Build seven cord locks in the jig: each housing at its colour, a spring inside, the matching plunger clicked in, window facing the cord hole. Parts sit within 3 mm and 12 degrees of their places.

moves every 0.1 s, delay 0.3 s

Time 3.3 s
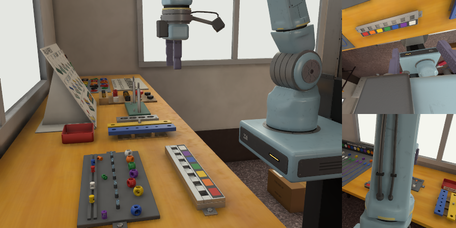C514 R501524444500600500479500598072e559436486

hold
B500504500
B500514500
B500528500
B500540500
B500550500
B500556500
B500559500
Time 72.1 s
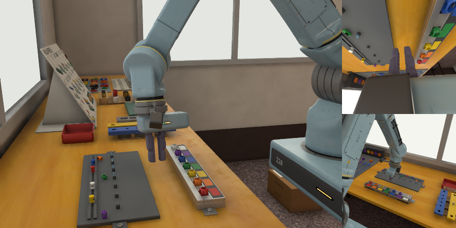C514 R483570420506599485593500537011e532459431

R476507501
R485508501500501500500
R493505500
hold
hold
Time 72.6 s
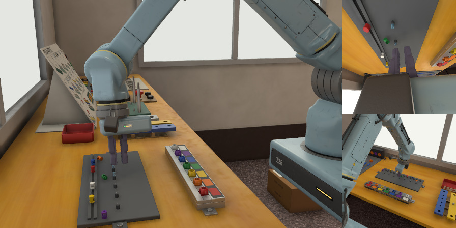C514 R467572421505599485594501534011e524467431

hold
hold
R500503500
R500507500
R500510500
R500510500
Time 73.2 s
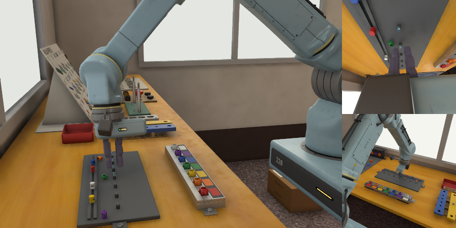C514 R465574421505599485594501534011e523469430

R500507500
hold
hold
R500500500500500500489
hold
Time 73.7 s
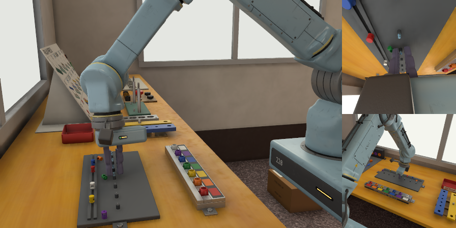C514 R465578421505599485594501534011e521471430

hold
hold
hold
hold
R500496500
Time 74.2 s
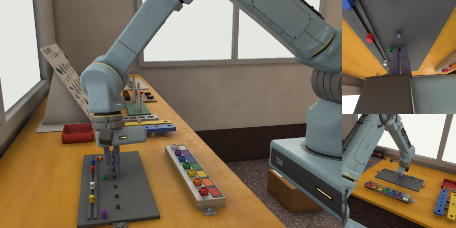C514 R465578421505599485594501534004e521471430

R501492500
R509489502
R520488504500499500500
R534489507500498500500
R544491509500498500500
R549493512
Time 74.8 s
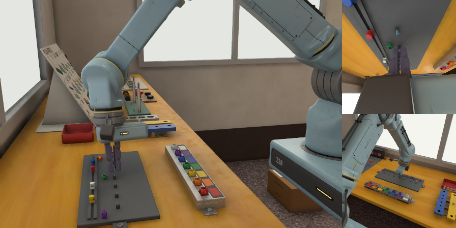C514 R467575421505599485594501534004e523469431

R549495511500498499500
R547498510
R541500509500498500500
R530504507
R520506505500499500508
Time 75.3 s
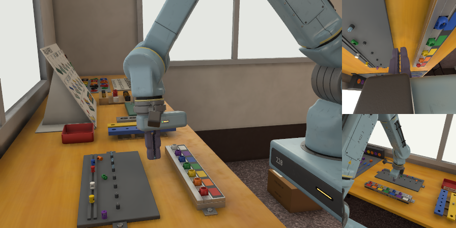C514 R490571426505599485593501537004e535455435

R509508502
R502507501
R500506500
R500504500
hold
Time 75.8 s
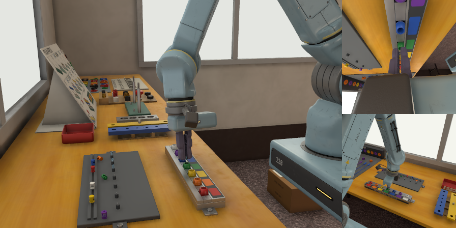C514 R504573429505599485592501539004e540451438

hold
hold
hold
R500500499
hold
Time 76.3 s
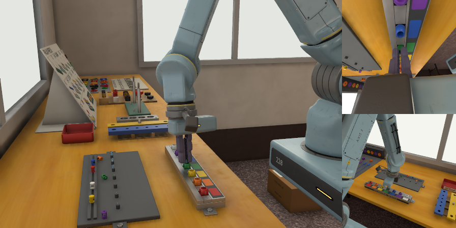C514 R504575429505599485592501539004e538452438

hold
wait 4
R500500501
hold
hold
hold
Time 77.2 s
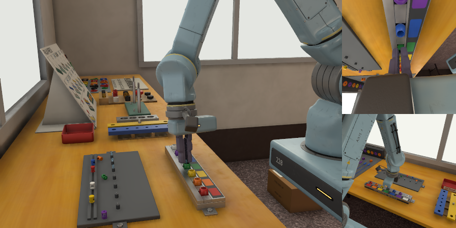C514 R504575429505599485592501539004e538452438

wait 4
R500500500500500500510
R500500500500500500505
hold
hold
hold
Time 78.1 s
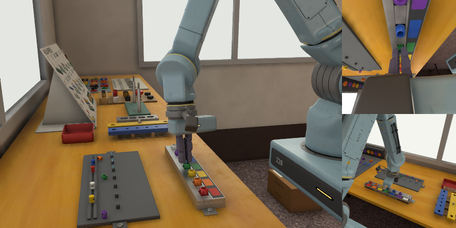C514 R504575429505599485592501539013e538452438

R500498500
R498495500
R492492500500501500500
R483492500500502500500
R471493501500503500500e493505500
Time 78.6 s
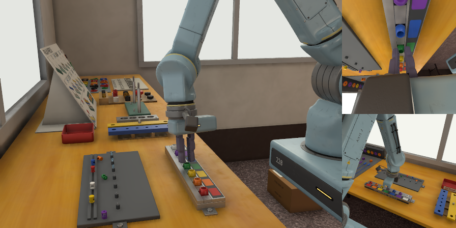C514 R504574429505599485592501539011e539452438

R463495502500503500500e487510500
R459497502500503500500e483513498
R458499501500504500500e481516497
R458501502500504500500
R458502502500503500500
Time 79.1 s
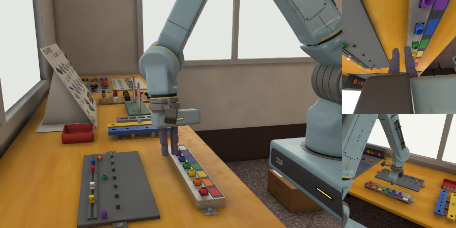C514 R492570430505599485594501535011e536453438

R463504501500503500500
R467505501500504500500
R475507501500504501500
R485507501500503501500
R493505500
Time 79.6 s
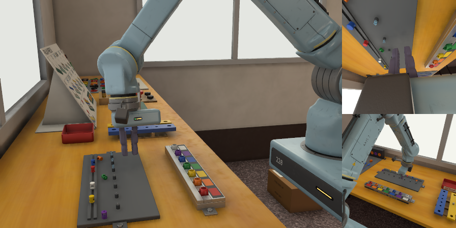C514 R469571431504599484596500529011e524466436

hold
hold
hold
R500503500
R500507500
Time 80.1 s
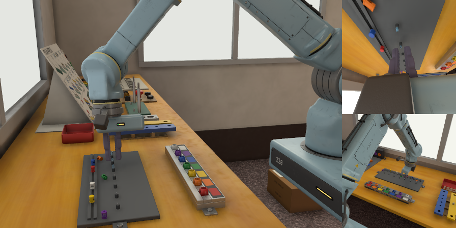C514 R463573431503599484597501525011e521469436

R500511500
R500511500
R500506500
hold
hold
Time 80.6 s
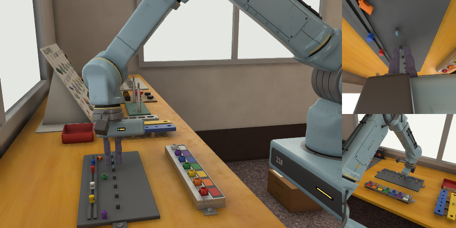C514 R463577431503599484597501525011e520470436

R500500500500500500489
hold
hold
hold
hold
hold
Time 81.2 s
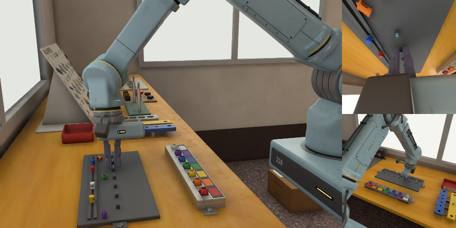C514 R463578431503599484597501525005e519471436

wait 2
R499496500
R500492500
R508489502500499500500
R520488505500497500500
R534488508500496500500
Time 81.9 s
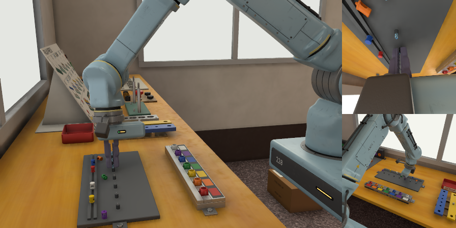C514 R463577431504599484597501525004e519471436

R545490510500496500500
R549493510500496500500
R550495511500495499500
R547498510500495499500
R541501509500496499500
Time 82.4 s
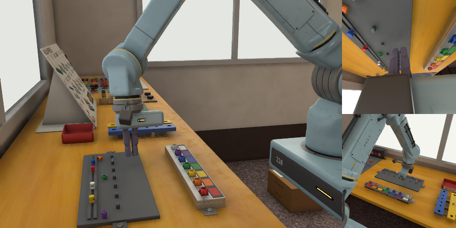C514 R476572434504599484595501530004e528461439

R531504507500496500500
R519506504500497500508
R509507502
R503507501
R500506500500499500500
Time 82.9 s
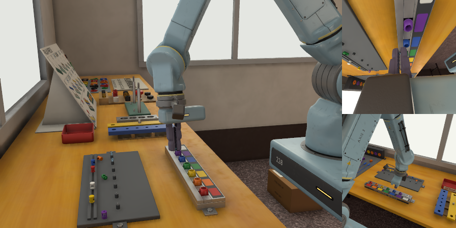C514 R499571439505599485593501538004e538451444

R499504500
R500501500500500500500
R500500500
hold
hold
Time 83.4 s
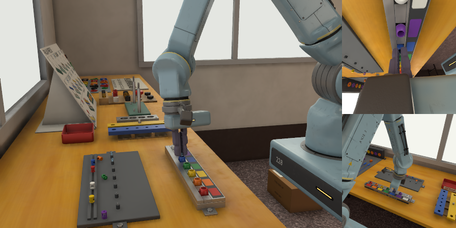C514 R502575439505599485592501540005e537452445

hold
R500500500500500500510
R500500500500500500505
hold
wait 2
R500498500
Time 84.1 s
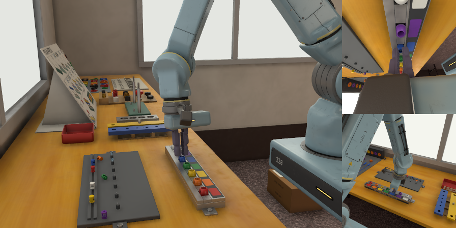C514 R502575439506599485592501539011e537452445

R498495500
R492492500500502500500
R483491500500504500500
R472493501500505500500
R463496502500505500500
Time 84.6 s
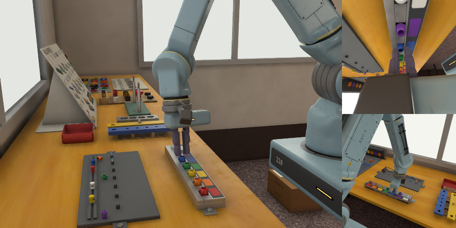C514 R501573439506599485592501539011e538452444

R458498502500506500500
R458499502500506500500
R458501502500506500500
R460502502500505500500
R463504501500505500500
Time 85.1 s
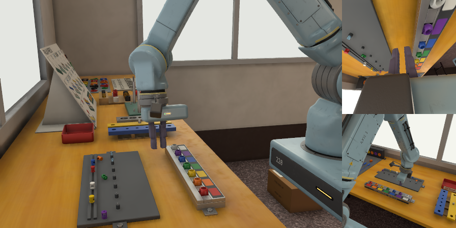C514 R483570440504599484595501530011e531458442

R467506501500506501500
R476507501500505501500
R485507501500504500500
R492504501
R498502500
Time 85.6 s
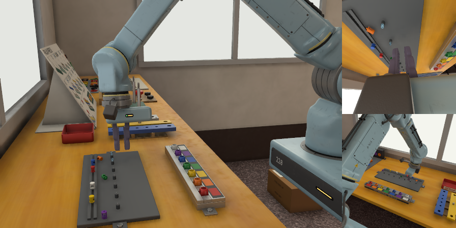C514 R465572441503599484598500520011e522466441

hold
hold
R500503500
R500507500
R500511500
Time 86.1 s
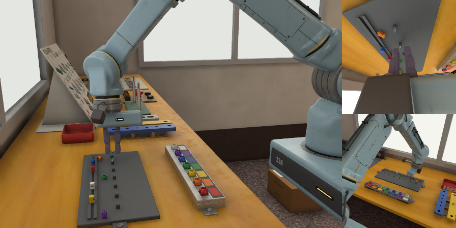C514 R461573441502599484599500517011e520470440

R500511500
R501507500
hold
hold
R500500500500500500489
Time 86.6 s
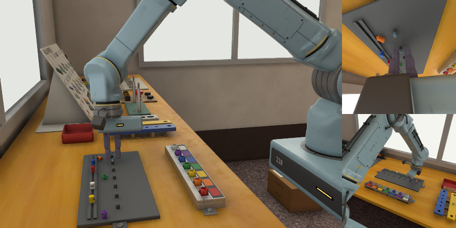C514 R461577441502599484599500517011e518472441

hold
hold
hold
hold
hold
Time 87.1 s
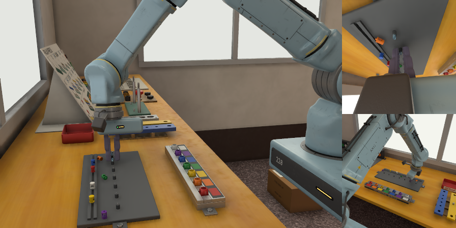C514 R461578441502599484599500517004e518472441

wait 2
R499496500
R501492500
R509489502500498501500
R520489504500496500500
R532489507500495500500
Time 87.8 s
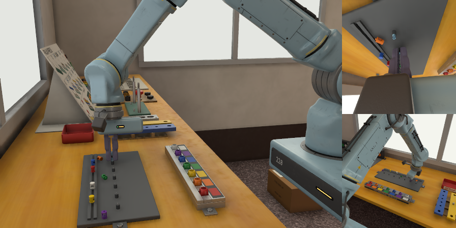C514 R461577441502599484599500517004e519471441

R543490509500494500500
R549492511500493500500
R550495511500492499500
R546498510500493499500
R541501509500493500500
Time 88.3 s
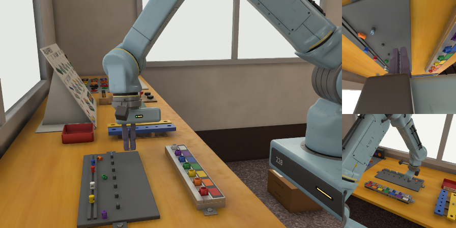C514 R474572444503599484597501524004e527461443

R530504506500494500500
R520506504500495499508
R510507502500497499500
R502507501
R500506500
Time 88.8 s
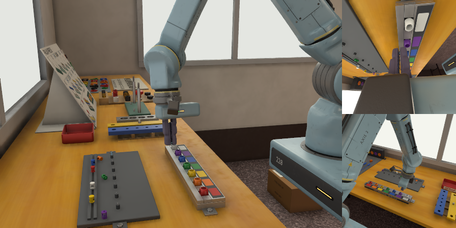C514 R498572449505599485593501537004e537452449

R500504500
hold
hold
hold
hold
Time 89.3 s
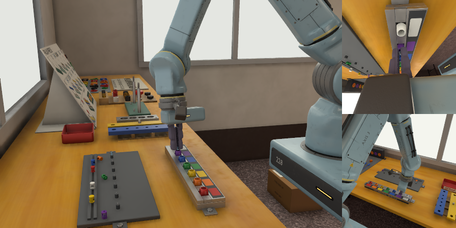C514 R500574449506599485592501539004e535453450

hold
hold
hold
R500500501
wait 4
R500500500500500500510
R500500500500500500505
hold
hold
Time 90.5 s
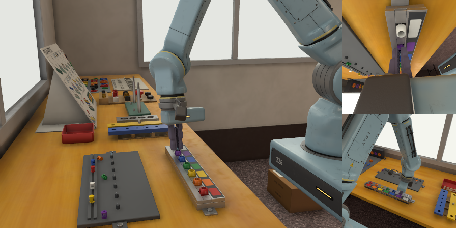C514 R500575450506599485592501539004e535453450

hold
R499498500e502499503
R498495500
R492492500500502500500
R484492500500505500500
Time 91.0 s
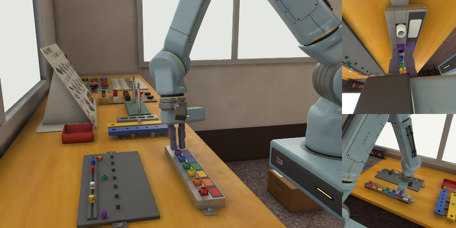C514 R499574449506599485592501539011e535453450

R472493501501506500500
R464495502501507500500
R459498502500508500500
R458499502500508500500
R459501502500508500500
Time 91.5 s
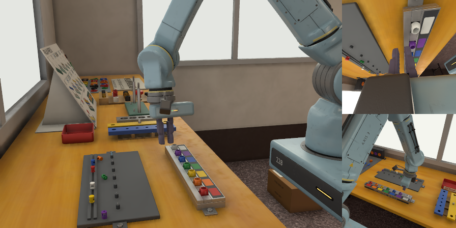C514 R488570450505599485595500531011e533455448

R459502502500508501500
R462504502500508501500
R467505501500508501500
R476507501500507500500
R485507501500505500500
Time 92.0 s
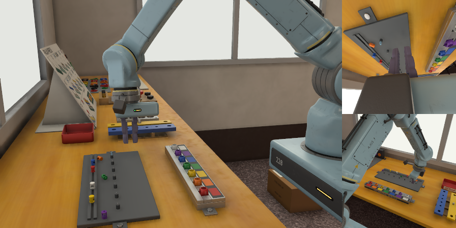C514 R468571451502599485598500518011e525463447

R493505500500503500500
hold
R500500500
hold
hold
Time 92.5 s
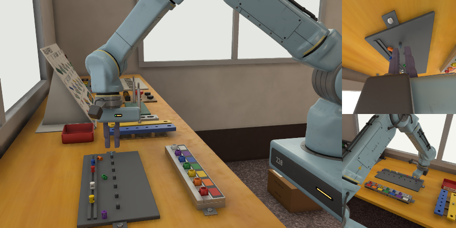C514 R459573452501599484600500508011e518471446

R500504500
R500507500
R500510501
R500510500
R500507500
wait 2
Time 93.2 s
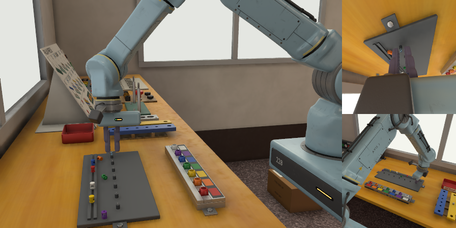C514 R459577452501599485600500508011e517472446

R500500500500500500489
hold
hold
hold
hold
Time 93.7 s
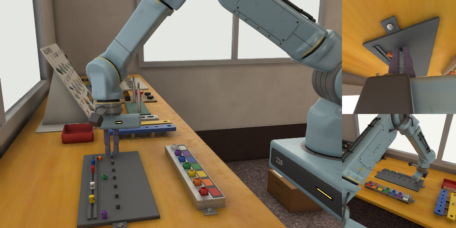C514 R459578452501599484600500508005e517473446

hold
R499496500
R501492500
R509489502500497501500
R520488504500494501500
R533489508500492500500
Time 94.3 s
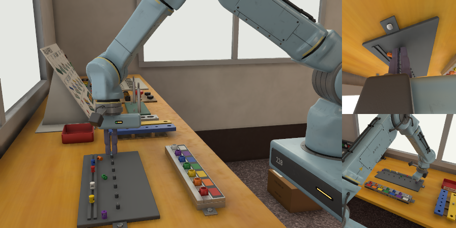C514 R459577452501599484600500508004e517473446

R544491510500491499500
R549493511500491499500
R550494510500491500500
R546498510500490500500
R541501509500490500500
